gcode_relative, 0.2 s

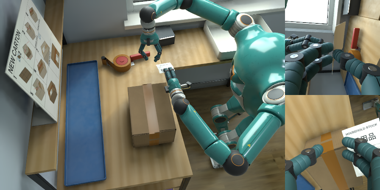R 570 -136 239, -6 18 -98, -97 22 10, 30, tips 0 -24 146, 12 23 147, -12 23 147. L 501 -36 234, 10 -98 -16, -5 15 -99, 0, tips 0 9 145, 12 -6 146, -12 -6 147. Base. Camera 682 743 1144, -4 -58 -81, -100 10 -2

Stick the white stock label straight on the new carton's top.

T1 G91 G1 X-10.4 Y26.3 Z8.0 A1.4 B-0.6 C3.9 S29.7
T2 G91 G1 X11.3 Y43.4 Z6.2 A5.4 B-0.7 C-1.6 S0.0
